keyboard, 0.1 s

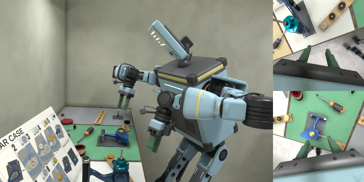R -61 344 1212, -21 96 -17, -55 3 83, 60. L 88 384 765, -25 96 -15, 49 26 83, 49. Base. Camera 540, 1 19 98, 100 -7 0

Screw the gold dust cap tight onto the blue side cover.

esc
